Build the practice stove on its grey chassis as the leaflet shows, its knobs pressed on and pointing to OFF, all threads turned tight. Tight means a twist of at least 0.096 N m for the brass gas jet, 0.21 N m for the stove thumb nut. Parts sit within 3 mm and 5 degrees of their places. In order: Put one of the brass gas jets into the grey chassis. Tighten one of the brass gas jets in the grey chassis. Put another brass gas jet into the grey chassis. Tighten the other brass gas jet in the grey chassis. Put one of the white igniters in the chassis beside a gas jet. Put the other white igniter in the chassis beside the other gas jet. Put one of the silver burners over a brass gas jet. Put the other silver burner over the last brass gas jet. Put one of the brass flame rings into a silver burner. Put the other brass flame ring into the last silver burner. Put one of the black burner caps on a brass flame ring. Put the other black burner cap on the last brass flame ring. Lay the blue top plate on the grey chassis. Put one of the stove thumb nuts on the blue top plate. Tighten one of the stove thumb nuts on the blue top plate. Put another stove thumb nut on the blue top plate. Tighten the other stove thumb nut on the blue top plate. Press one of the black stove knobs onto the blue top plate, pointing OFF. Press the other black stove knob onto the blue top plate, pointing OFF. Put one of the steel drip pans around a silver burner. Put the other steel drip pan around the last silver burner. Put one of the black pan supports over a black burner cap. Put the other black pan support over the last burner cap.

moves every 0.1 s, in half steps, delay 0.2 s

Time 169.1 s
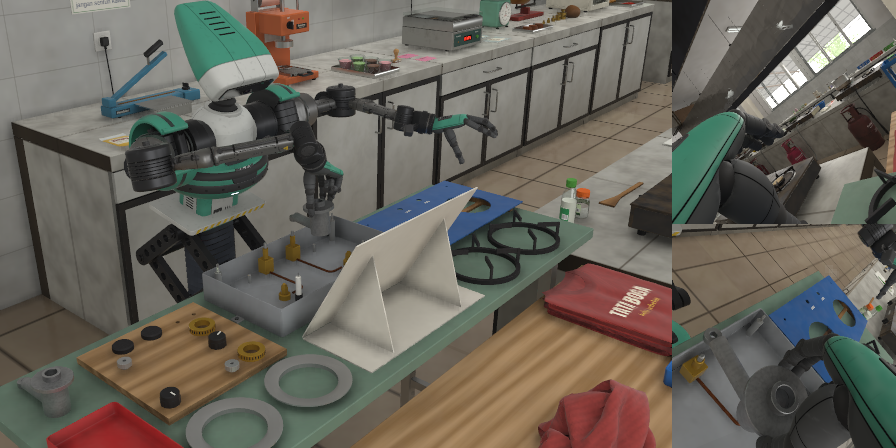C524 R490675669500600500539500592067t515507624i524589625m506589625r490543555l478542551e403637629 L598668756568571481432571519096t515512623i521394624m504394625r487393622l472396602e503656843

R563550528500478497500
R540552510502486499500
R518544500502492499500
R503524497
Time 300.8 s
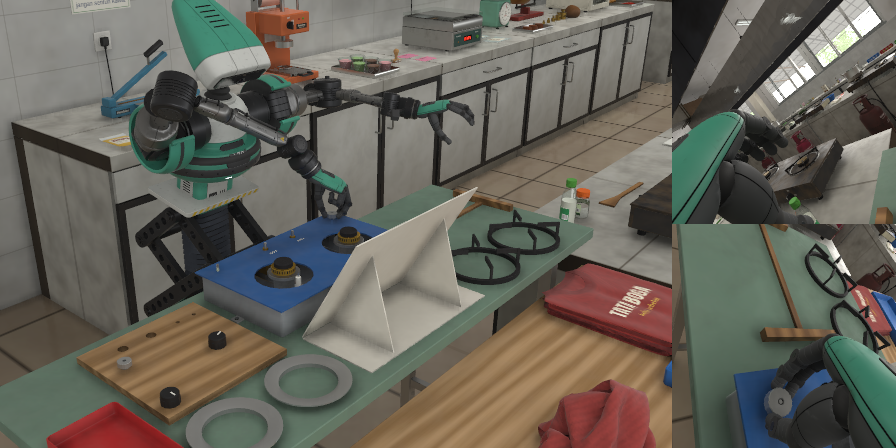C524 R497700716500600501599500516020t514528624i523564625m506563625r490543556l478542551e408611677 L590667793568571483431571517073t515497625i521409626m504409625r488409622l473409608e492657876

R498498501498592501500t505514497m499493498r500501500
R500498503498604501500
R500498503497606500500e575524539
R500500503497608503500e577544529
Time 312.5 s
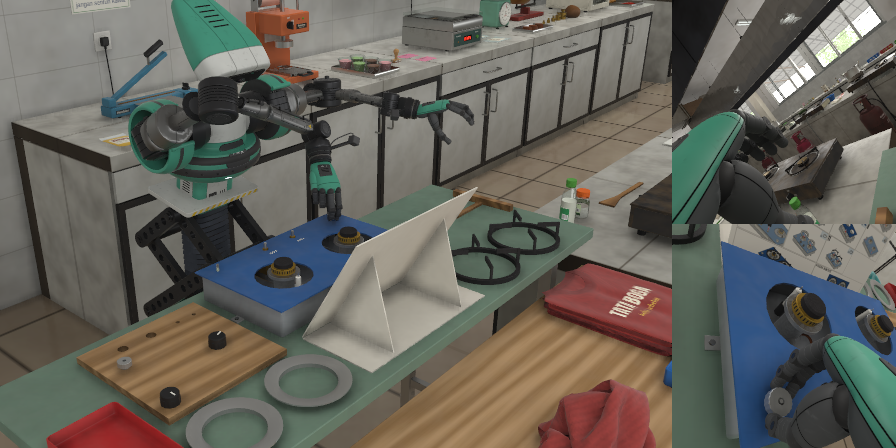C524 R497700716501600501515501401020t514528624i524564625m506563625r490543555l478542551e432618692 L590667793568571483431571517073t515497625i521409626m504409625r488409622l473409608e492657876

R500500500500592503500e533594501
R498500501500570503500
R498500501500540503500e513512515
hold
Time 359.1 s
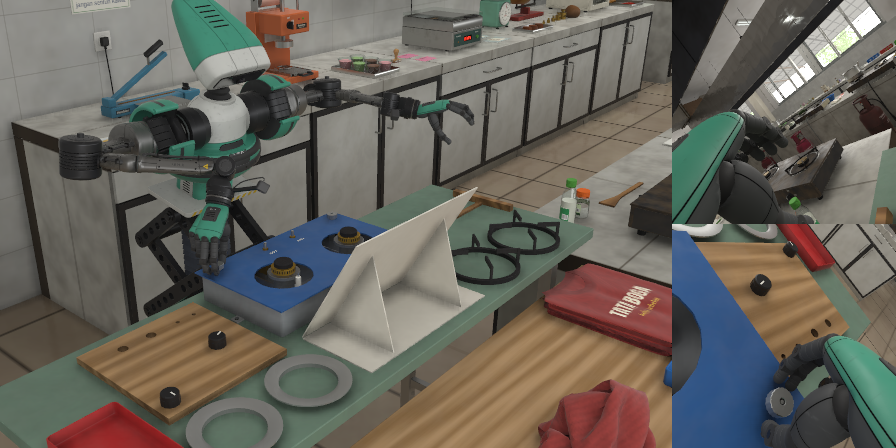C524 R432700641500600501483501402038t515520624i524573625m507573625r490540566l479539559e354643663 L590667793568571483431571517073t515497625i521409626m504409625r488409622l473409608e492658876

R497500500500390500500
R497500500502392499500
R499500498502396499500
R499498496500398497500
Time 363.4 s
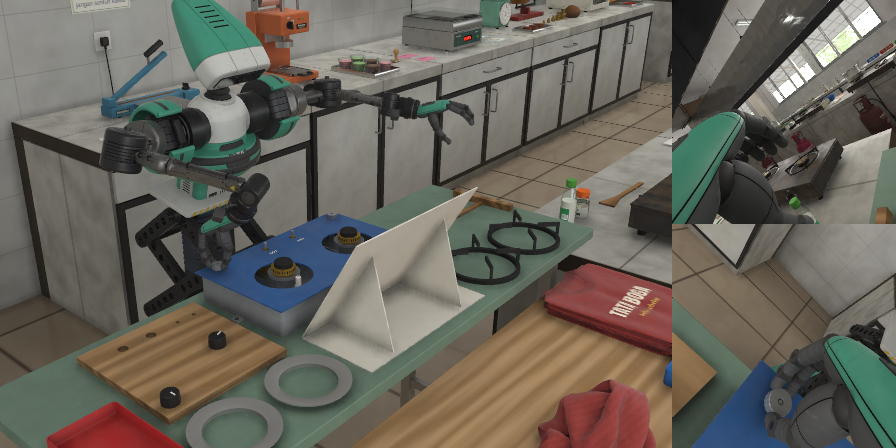C524 R432699640500600500413500550021t515528624i524564625m506565625r490540559l479540554e381637659 L590667793568571483431571517073t515497625i521409626m504409625r488409622l473409608e492658876

R500498500500576500500r499501499l500501498
R500500500500598500500e467512499
R500500500499608498500
R500500500499610498500r500502499
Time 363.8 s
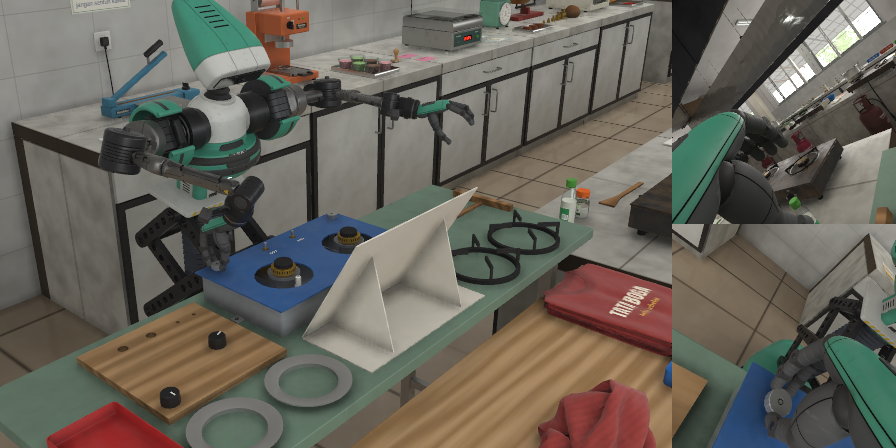C524 R432699640500600500427500569021t515528624i524564625m506565625r490541557l479541552e379638659 L590667793568571483431571517073t515497625i521409626m504409625r488409622l473409608e492658876

R500500500499610498500t501509498i499495498m500494498e420516507
R500500500502610499500t501508498m500495498
R500500500502610499500t501509498
R499500498499612498500t500510498m500494498
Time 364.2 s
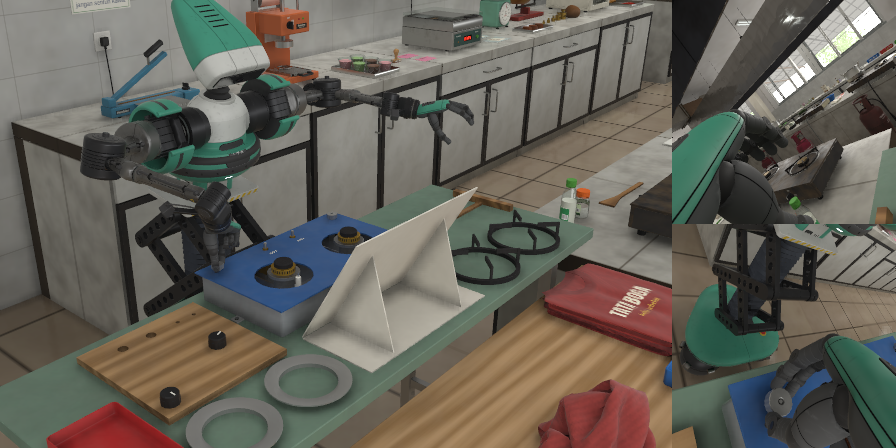C524 R432699641500600499506501600021t515528624i524564625m506565625r490543556l478542551e366641659 L590667793568571483431571517073t515497625i521409626m504409625r488409622l473409608e492657876

R499500498499612498500t500509498i499495499m500495498
R499500498500610500500
R500500497500610500500t500510498i499494499m500494498
R502500499500610500500t501511497i499493498m500493498
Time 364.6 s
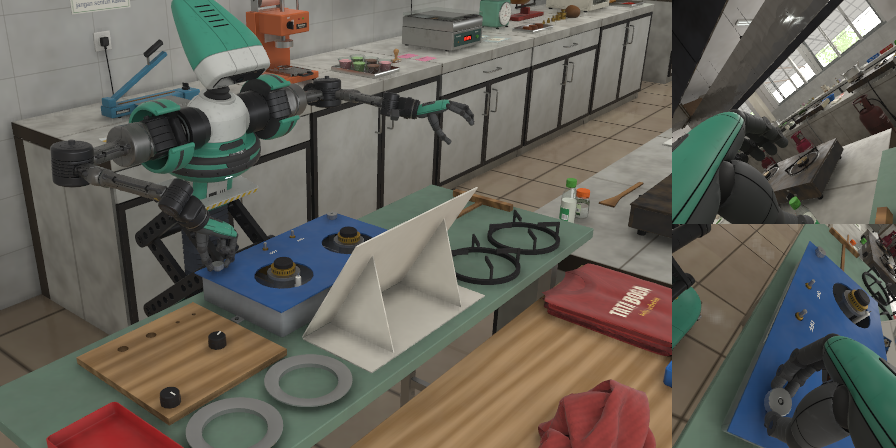C524 R432699641500600500576500565021t515529624i524564625m506565625r490543556l478542551e346649666 L590667793568571483431571517073t515497625i521409626m504409625r488409622l473409608e492657877

R500500497499610498500t500512497e452540543
R499500498499608498500
R500500497500604500500
R500500497500602500500
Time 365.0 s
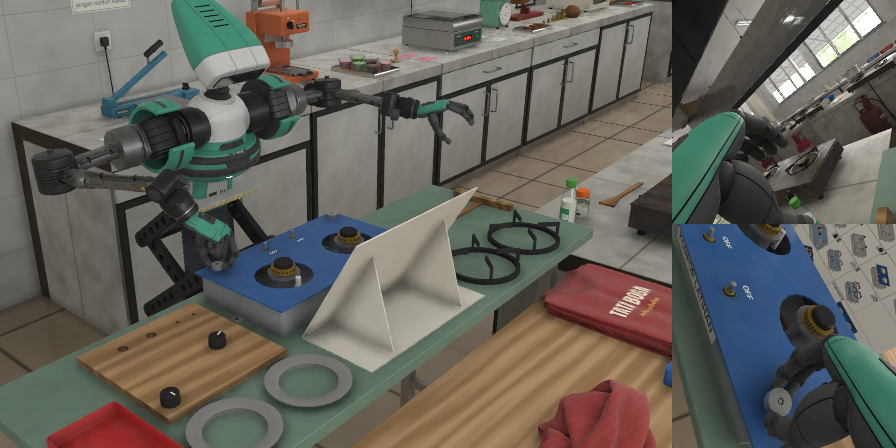C524 R432699641500600500600500491021t515529624i524564625m506565625r490543556l478542550e333657675 L590667793568571483431571517073t515497625i521409626m504409625r488409622l473409608e492657876

R500500497498604501500
R500500497498608501500
R500500497500612500500
R500500497500612500500
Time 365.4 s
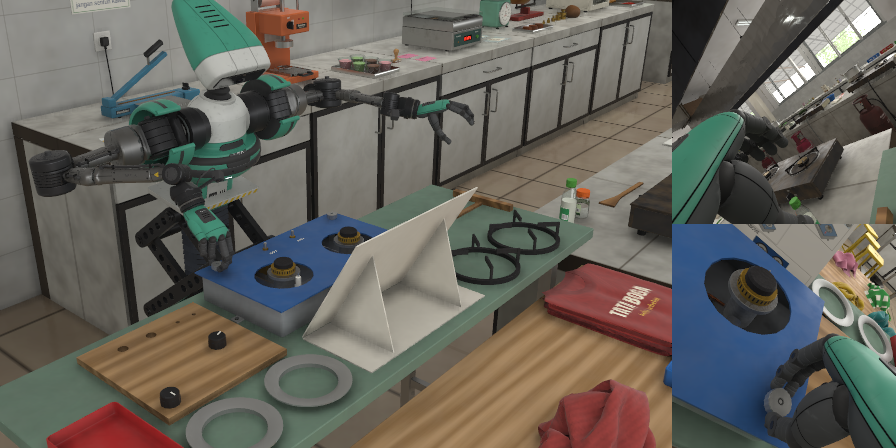C524 R432699641500600500567500426021t515528624i524563625m507565625r490543556l478542550e332657676 L590667793568571483431571517073t515497625i521409626m504409625r488409622l473409608e492658876

R499500498500612500500e597448444
R499500498500612500500
R499500498498612501500t502513496e605450464
R500500500501612502500
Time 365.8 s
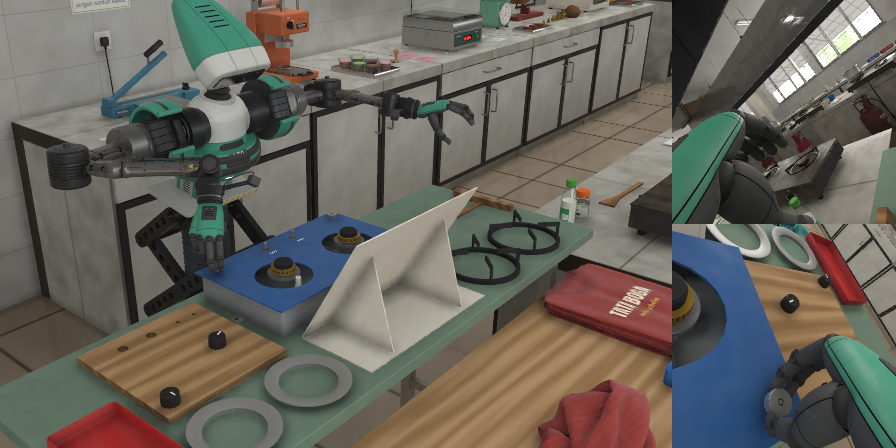C524 R433699641500600500504500400020t515528624i524563625m507564625r490543556l478542550e348648665 L590667793568571483431571517073t515497625i521409626m504409625r488409622l473409608e492657876

R500500500501612502500e590474482
R500500500500610500500e578478490
R500500500500598500500e560476497 Le501502502
R498500501500578500500e544480502
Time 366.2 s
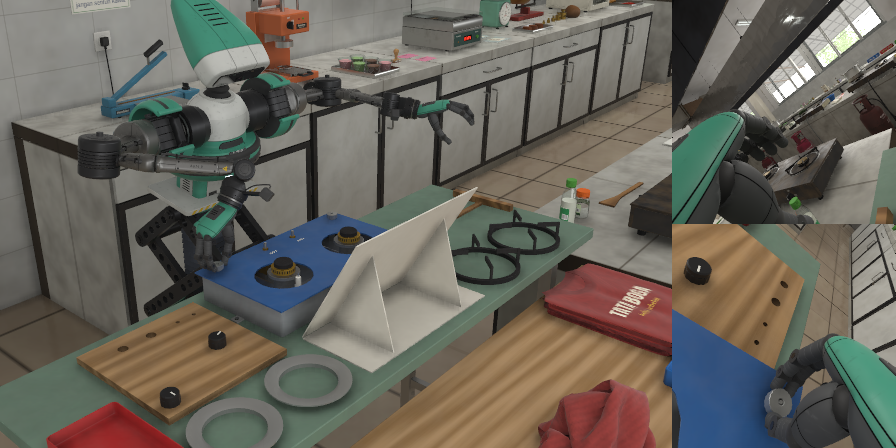C524 R432699641501600500430501428020t515528624i524563625m506565625r490543556l478542550e368641659 L590667793568571483431571517073t515497625i521409626m504409625r488409622l473409608e492657876

R498498501500550500500
R500498500500522500500t502511498i499496499
Rt501508498i499497499m500495498
hold
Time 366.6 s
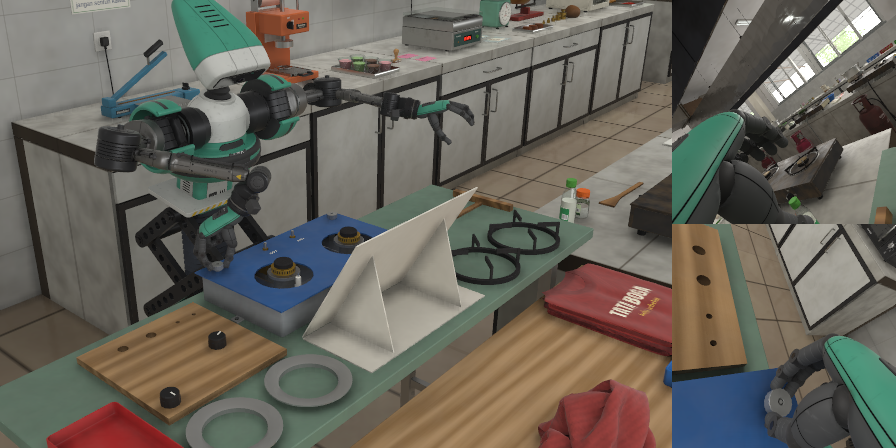C524 R432699641500600500401500485020t515528624i524563625m506565625r490543556l478542550e377637659 L590667793568571483431571517073t515497625i521409626m504409625r488409622l473409608e492657876

hold
R500500500t501504499i500498499m500498499
Rt500500501i500499500m499500500
Rt500499500i500501500m500501500
Rt500498500i500502500m500501500
Ri500502500m500502500
Rt500497500i500503500m500503500
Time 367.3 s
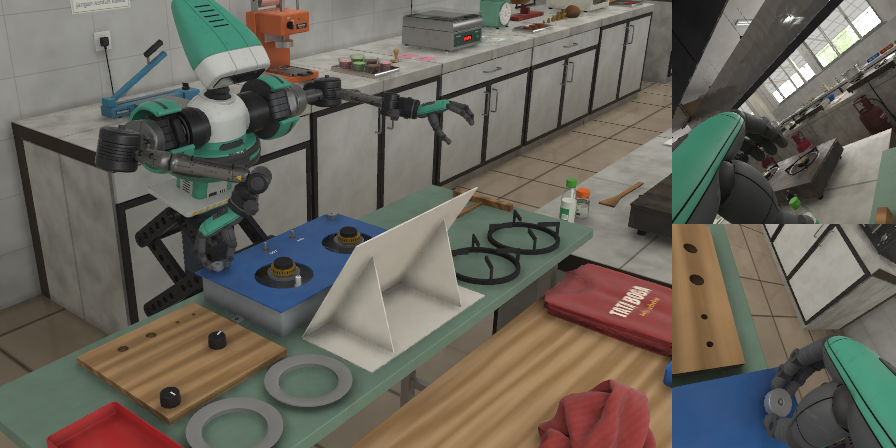C524 R432699641500600500401500490023t515527625i524564625m506566625r490543556l478542550e378637659 L590667793568571483431571517073t515497625i521409626m504409625r488409622l473409608e492657877

Rt500495500i500507500m500507500r500499502l500499501
Rt500495500r500498506l500498505
Rm500503500r500499504l500498504
Rr500499503l501499506
Rr500498504
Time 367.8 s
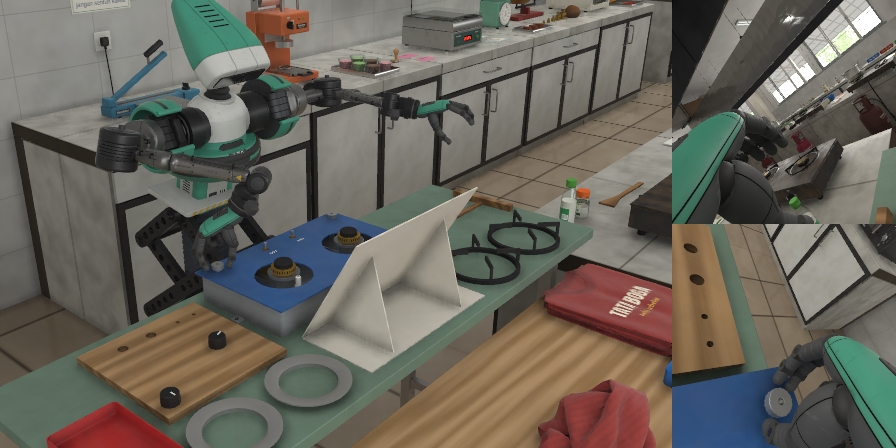C524 R432699640500600500401500490036t515521624i524572625m506573625r490541560l478540554e378637659 L590667793568571483431571517073t515497625i521409626m504409625r488409622l473409608e492657877

Rl501500504
R500498500500484500500r500499503l500500502
R500498500500460500500r500500502
R498500501500432500500r500501501e470492505
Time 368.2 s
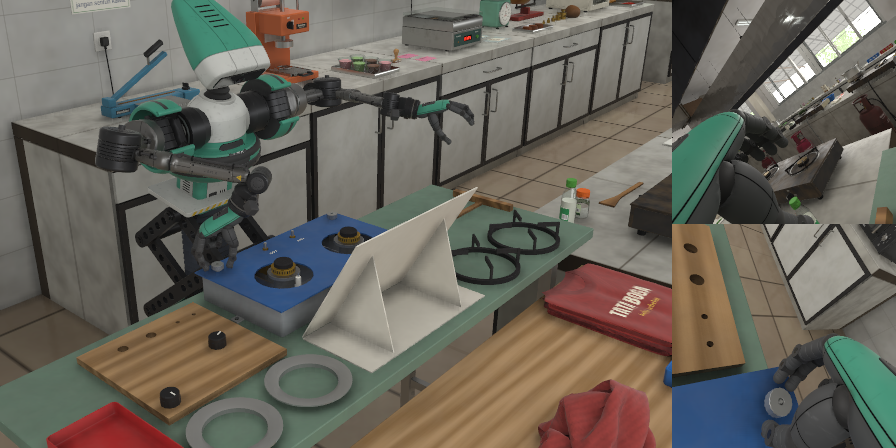C524 R432699640500600500401500489038t515520624i524573625m506573625r490539564l479539559e378637659 L590667793568571483431571517073t515497625i521409626m504409625r488409622l473409608e492657877

R498500501500410500500r500501501
R498498501500396500500
R497498500500390500500
R497500500500390500500e405532520
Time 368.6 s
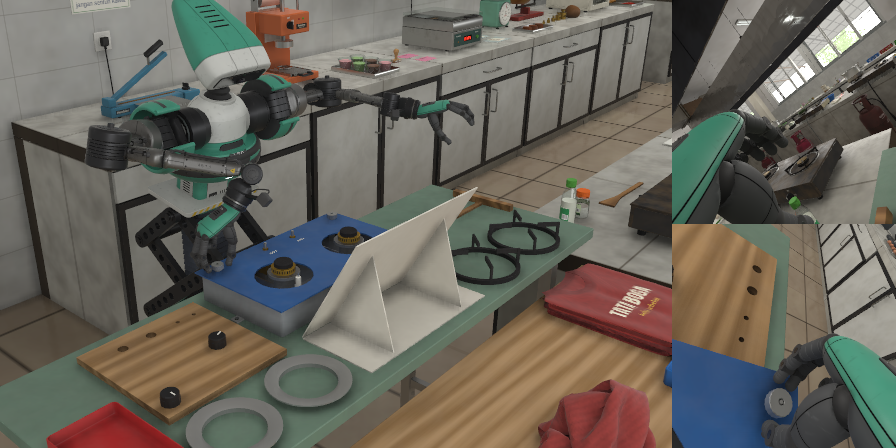C524 R433699641500600500420500440038t515520624i524573625m506573625r490540566l478539559e372636660 L590667793568571483431571517073t515497625i521409626m504409625r488409622l473409608e492657876

R500500500500390500500
R501500502500390500500
R498500501500390500500
R497500500500390500500
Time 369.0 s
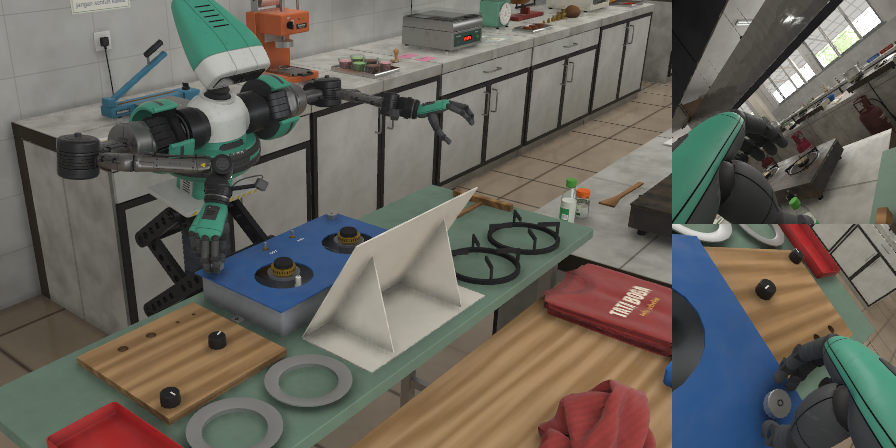C524 R432699640500600500478500402038t515520624i524573625m506573625r490540566l478539559e353643663 L590667793568571483431571517073t515497625i521409626m504409625r488409622l473409608e492657877

R497500500502390499500
R499500498502390499500
R497500497500392497500
R499500498500394497500
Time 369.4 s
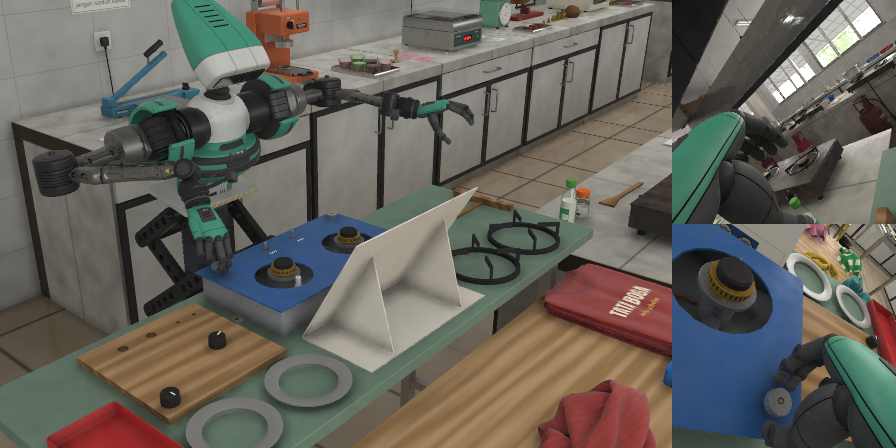C524 R432699641499600500563501422038t515520624i524573625m506573625r490540566l478539559e334656674 L590667793568571483431571517073t515497625i521409626m504409625r488409622l473409608e492657877

R500500497502396499500
R500500497503394500500
R500500497504392499500
R500498500503390497500
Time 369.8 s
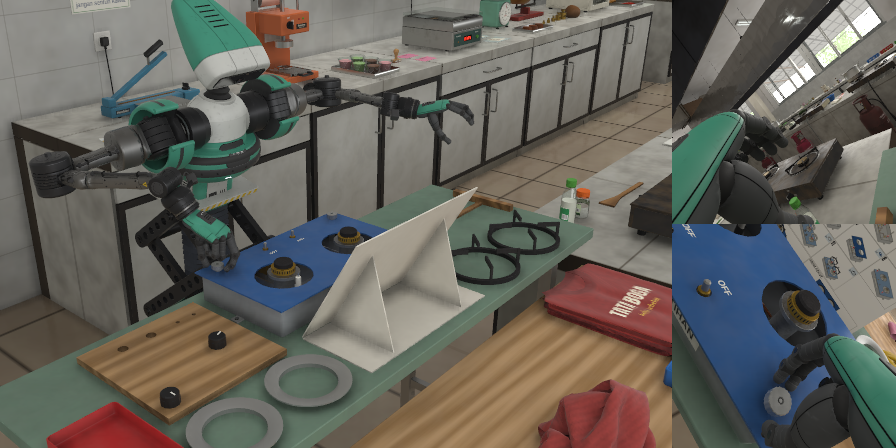C524 R432699641499600499599501488038t515520624i524573625m506573625r490540566l478539559e332658676 L590667793568571483431571517073t515497625i521409626m504409625r488409622l473409608e492657877

R500498500502390499500
R502498499500388500500
R503500500500388500500e598454454
R501500502500388500500
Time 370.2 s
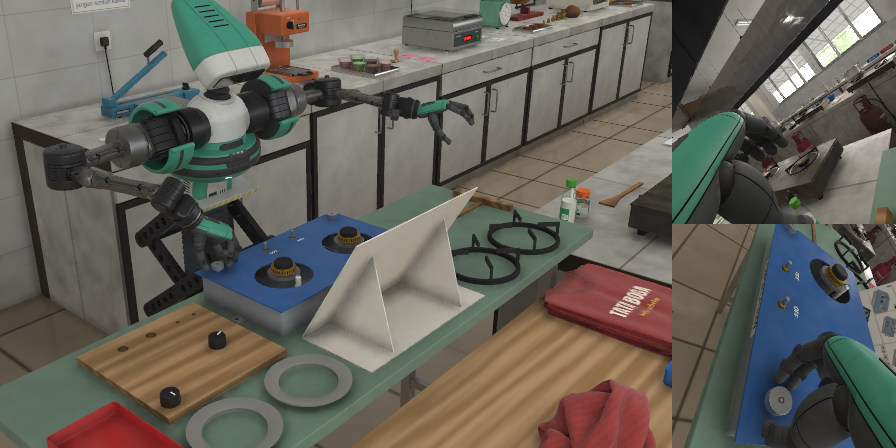C524 R432699640500600500578500562038t515520624i524573625m506573625r490540566l478539559e343650668 L590667793568571483431571517073t515497625i521409626m504409625r488409622l473409608e492657877

R500498500500390500500e600466470
R500500500501390502500
R500500500500388503500
R500500500498388501500e573482493
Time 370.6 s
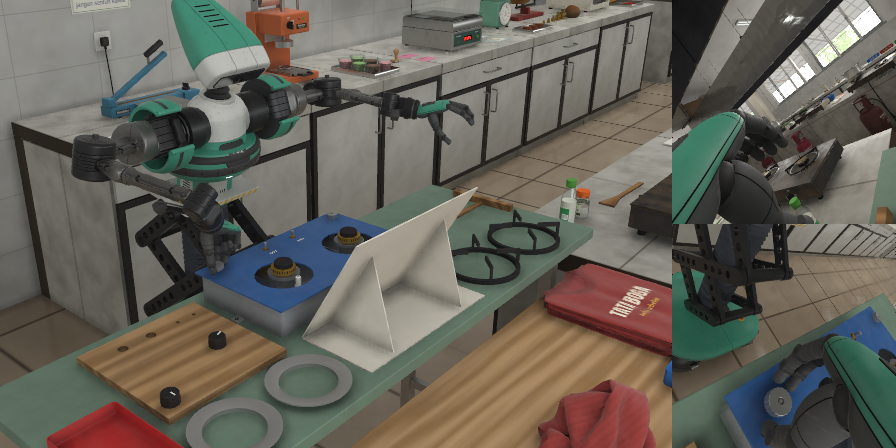C524 R432699641501600500510500600038t515520624i524573625m506573625r490540566l478539559e363642660 L590667793568571483431571517073t515497625i521409626m504409625r488409622l473409608e492657877

R500500500498390501500
R498498501498398501500
R498500501498416501500e521486500
R500500500498444501500
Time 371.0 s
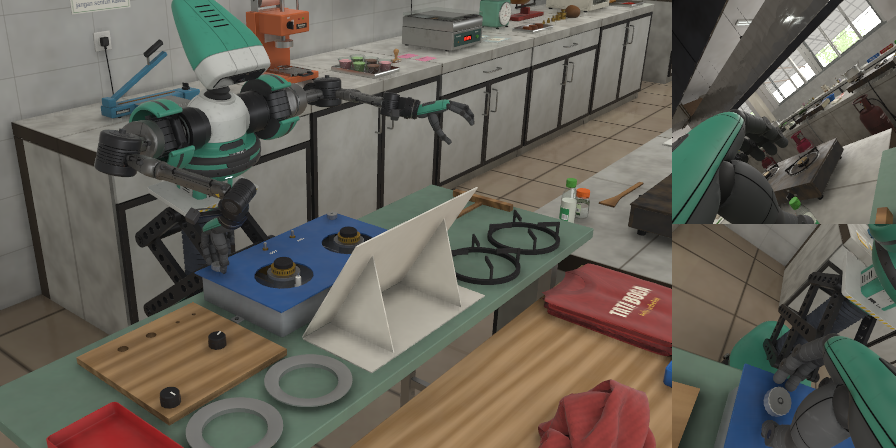C524 R432699641501600500436500576038t515520624i524573625m506573625r490540566l478539559e377639659 L590667793568571483431571517073t515497625i521409626m504409625r488409622l473409608e492657877

R500500500498474501500
R500498500
hold
R499500498500500500500
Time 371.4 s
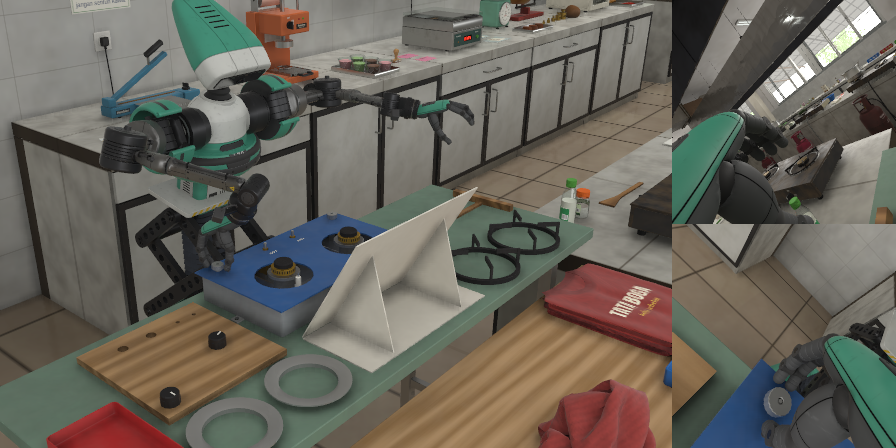C524 R432699641501600500414501550038t515520624i524573625m506573625r490540566l478539559e380637659 L590667793568571483431571517073t515497625i521409626m504409625r488409622l473409608e492657876

R500500500
hold
Rt500505500i500496500m500495500
hold
Ri500496500m500495500
Rt500504500i500496500m500495500
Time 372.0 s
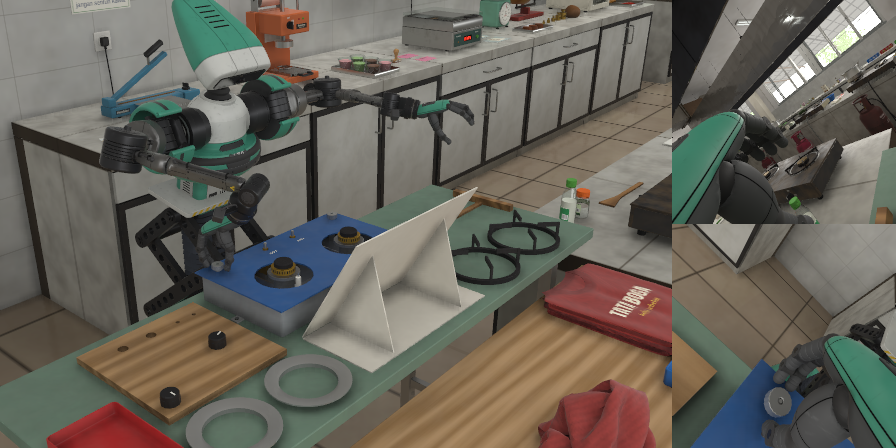C524 R432699641501600500414501550036t515521624i524572625m506572625r490540566l478539559e381637659 L590667793568571483431571517073t515497625i521409626m504409625r488409622l473409608e492657876

Rt500504500i500496500m500495500
Rt500504500i500496500m500495500
Rt500499500i500496500m500499500
Ri500498500m500500499
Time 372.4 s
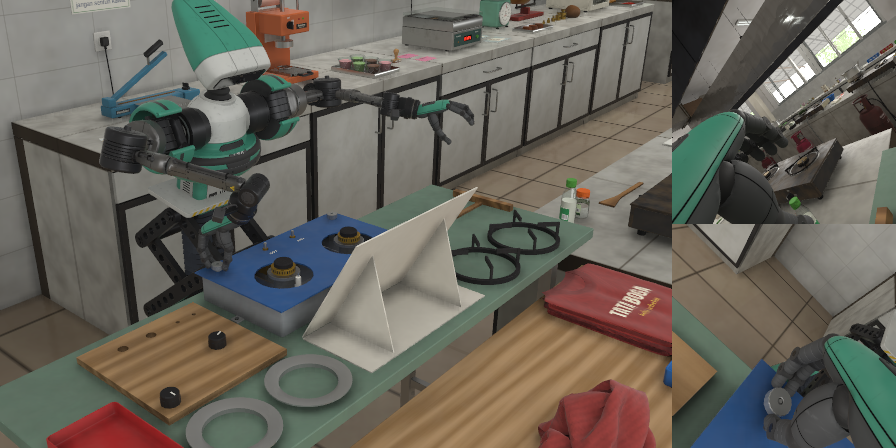C524 R432699641501600500414501550024t515526624i524566625m506566626r490540566l478539559e381637659 L590667793568571483431571517073t515497625i521409626m504409625r488409622l473409608e492657876

Rt500506498m500496498
Rt501512498i499496499m500493498r500500497l501500498
Rt501516496i499494498m499491497
Rr500500497l501500497
Ri499493498r500500497
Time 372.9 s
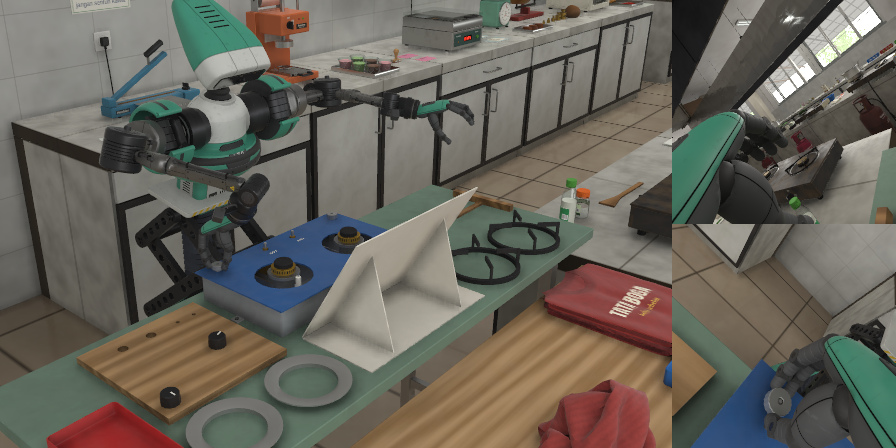C524 R432699641501600500414501550022t515528624i524564625m507564626r490540564l479539558e380637659 L590667793568571483431571517073t515497625i521409626m504409625r488409622l473409608e492657876

Rr500500497l500500498
Rr500500497l500500498
hold
Rt500512497i499495498r500501497l500501498
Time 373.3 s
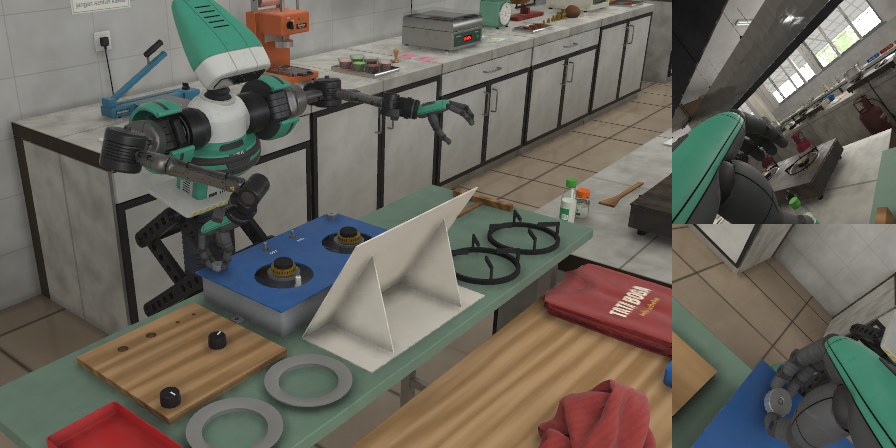C524 R432699641501600500414501550021t515528624i524564625m506564625r490540560l479539555e381637659 L590667793568571483431571517073t515497625i521409626m504409625r488409622l473409608e492657876

Rt500510498i499496499m500493498l500501498
R500500500500510500500l500501498
R500500500500534500500r499501498l500501498
R500500500500562500500
R500500500500588500500e477510498
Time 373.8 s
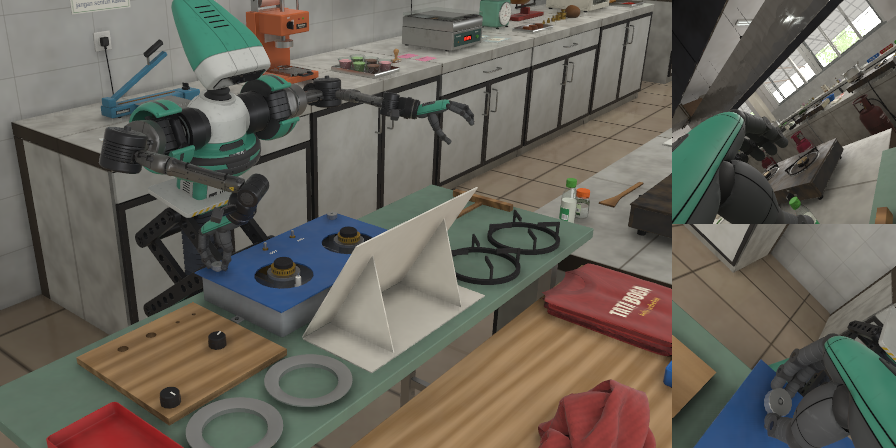C524 R432699641501600500415501552021t515528624i524564625m506564626r490541558l479541553e380637659 L590667793568571483431571517073t515497625i521409626m504409625r488409622l473409608e492657876

R500500500500604500500r500502499
R500500500500610500500
R500500500500610500500t501511497i499495498e427514507
R500500500500610500500t501512497m500492497
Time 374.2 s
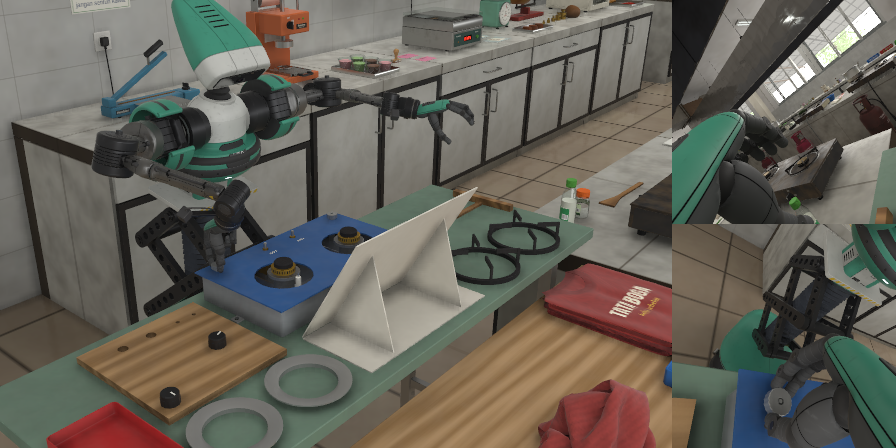C524 R432699641500600500467500594021t515528624i524564625m506564626r490542556l478541551e376640658 L590667793568571483431571517073t515497625i521409626m504409625r488409622l473409608e492657877

R500500500499610498500
R499500498499612498500
R499500498499612498500t500512497
R499500498502610499500t500513497i499494499
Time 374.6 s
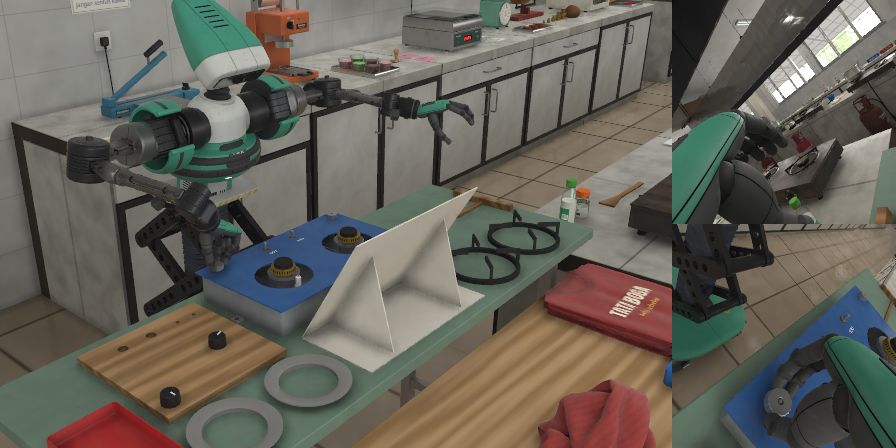C524 R432699641500600499545501590021t515528624i524564625m506564626r490543556l478541551e359644661 L590667793568571483431571517073t515497625i521409626m504409625r488409622l473409608e492657877

R499500498502610499500t500514496m500491496
R499502498500610500500
R502500499499610498500
R502500499499606498500i499493498
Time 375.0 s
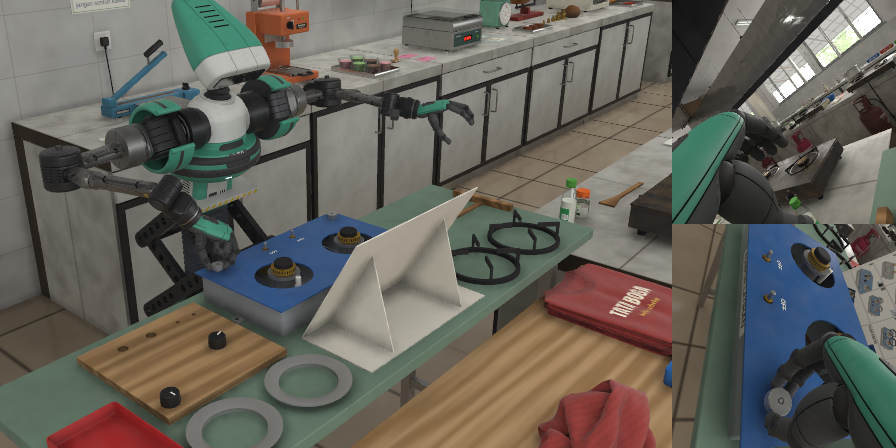C524 R432699641500600500595500530021t515528624i524564625m507564626r490543556l478541551e340652670 L590667793568571483431571517073t515497625i521409626m504409625r488409622l473409608e492657877

R499500498500602500500e478518524
R500500497500600500500
R500500497500602500500
R499500498500606500500
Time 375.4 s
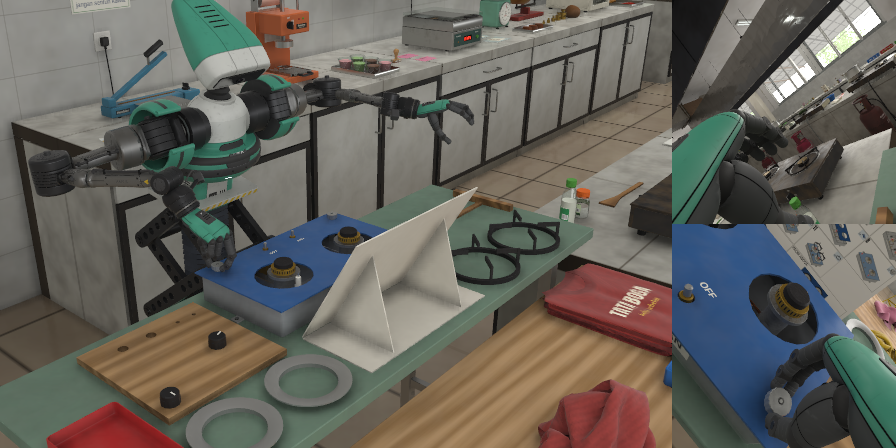C524 R432699641500600500590500457021t514528624i524563625m507564625r490543556l478541551e331658677 L590667793568571483431571517073t515497625i521409626m504409625r488409622l473409608e492657877

R500500497500610500500
R500500497498612501500
R499500498498612501500t502515496i499495499
R499500498500612500500e601452446
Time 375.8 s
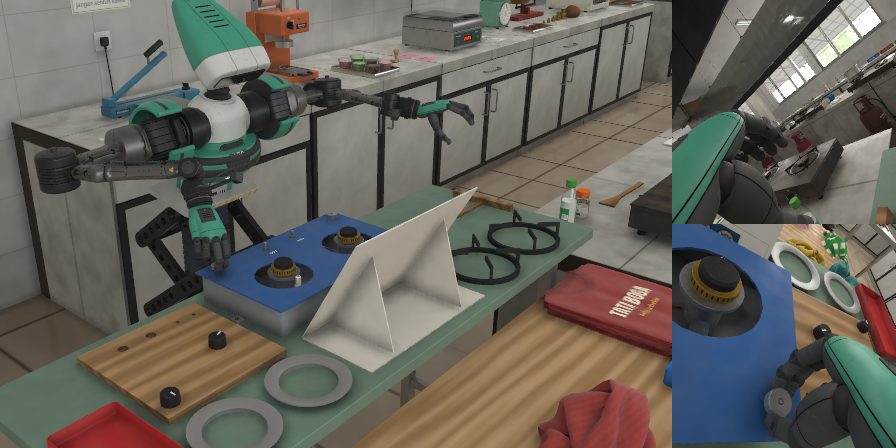C524 R432699641500600501535501406021t514528624i524563625m507564625r490543556l478541551e336654672 L590667793568571483431571517073t515497625i521409626m504409625r488409622l473409608e492657877

R499500498500612500500e605448456
R499500498498612501500
R500500500501612502500e596470477
R500500500501612502500
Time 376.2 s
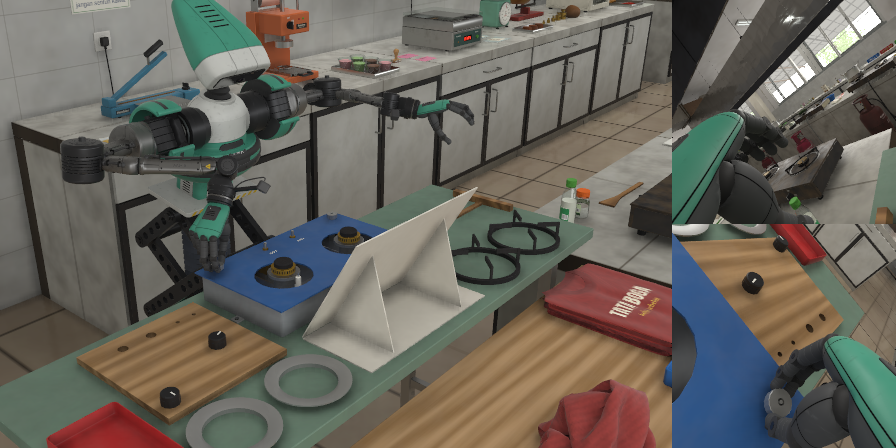C524 R432699641501600500457500410021t514528624i524563625m507564625r490543556l478541551e355645662 L590667793568571483431571517073t515497625i521409626m504409625r488409622l473409608e492657876

R500500500500608500500e572474492
R500500500500590500500e552470500 Le501498502
R500500500500568500500
R500500500500538500500e516494500
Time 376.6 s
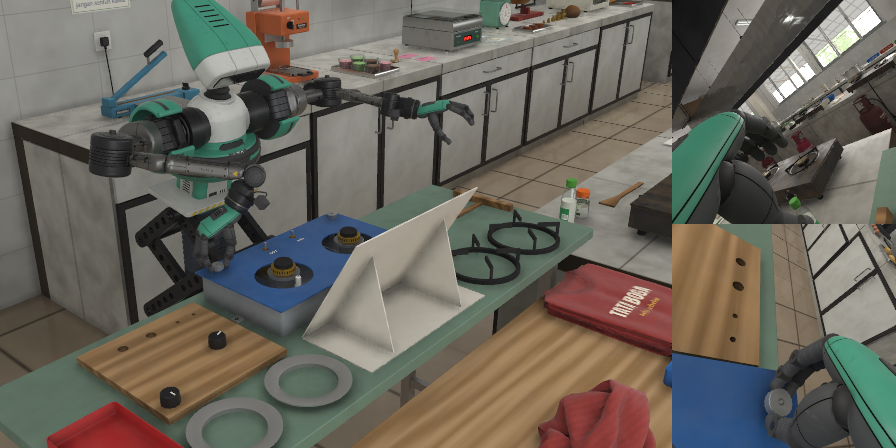C524 R432699640500600499406500467021t514528624i524563625m507564625r490543556l478541551e373640659 L590667793568571483431571517073t515497625i521409626m504409625r488409622l473409608e492657876

R500500500502514499500t503510498i499497499m499493498 Le499508498
Re500494503
hold
Rt502512497m500493497
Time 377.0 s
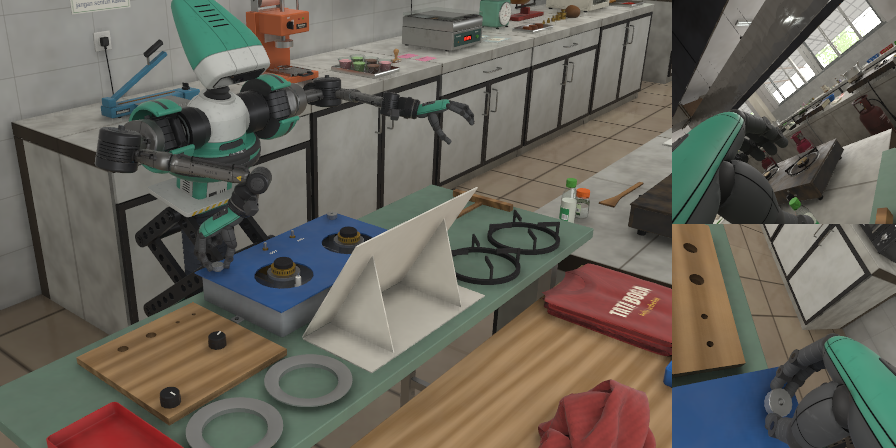C524 R432700641500600500400500490021t514528624i524563625m506564625r490543556l478541551e378637659 L590667793568571483431571517073t515497625i521409626m504409625r488409622l473409608e492657876

Rt501508498i500497499m500494498
Rt500502500i500499500m500498500
Rt500499500i500501500m500501500
Rt500499500m500501500
Rt500498500i500502500m500502500
Rt500497500i500502500m500502500
Rt500495500i500506500m500506500r500499501l500499501
Rt500495500i500507500m500507499r500499502l501498503
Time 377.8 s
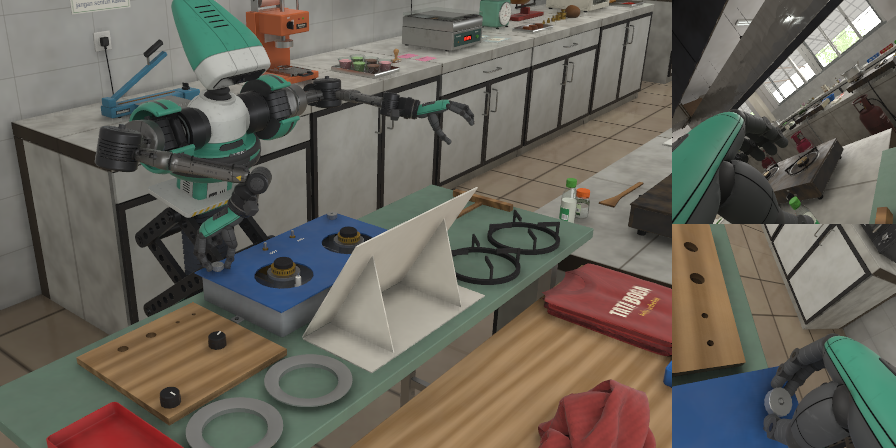C524 R432699641501600500401501490025t515526625i524566626m506566626r490543556l478541551e378637659 L590667793568571483431571517073t515497625i521409626m504409625r488409622l473409608e492658876

Rm500505499r500498506l501498505
Rr500499504
Rr500497504
Rr500498503l500500502
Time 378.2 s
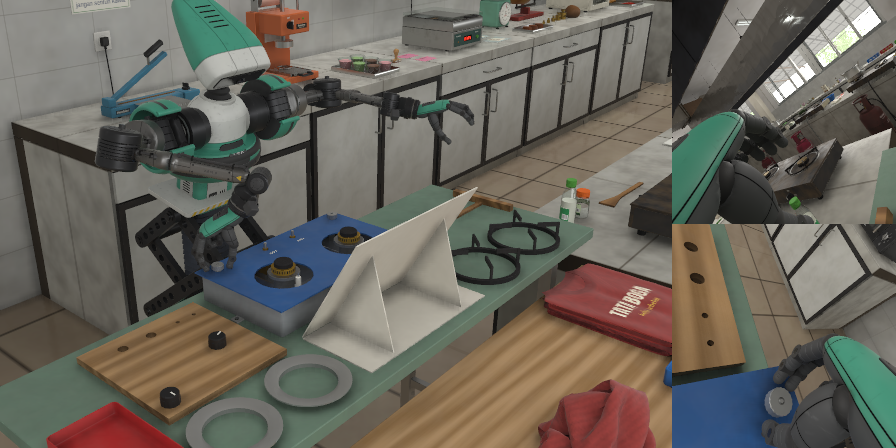C524 R433700641501600500401501490037t515521625i524573626m506573625r490541559l479539554e378637659 L590667793568571483431571517073t515497625i521409626m504409625r488409622l473409608e492658876

Rr500499503
Rl500500502
R498500501500496500500r500501502
R498500501500476500500l500500502
R500498500500450500500
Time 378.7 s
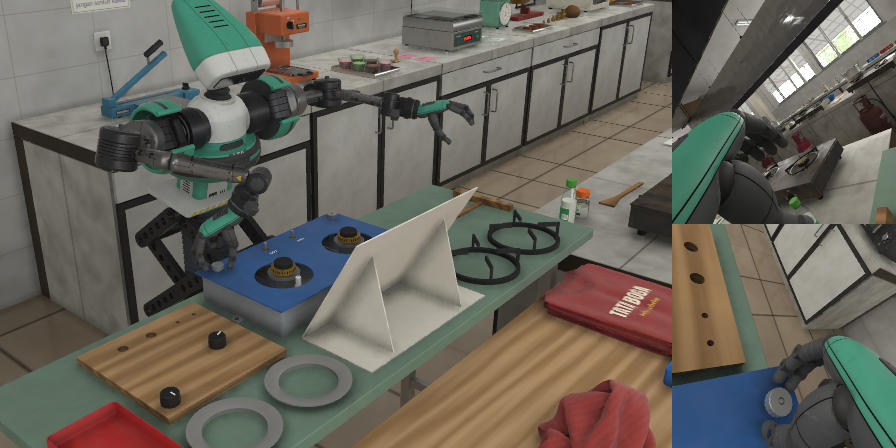C524 R433700641501600500401501490038t515520625i524573626m506574625r490539564l478539558e378637659 L590667793568571483431571517073t515497625i521409626m504409625r488409622l473409608e492658876

R499498498500422500500r500500501
R499498498500402500500e443502506
R498500501500392500500
R498498501500390500500
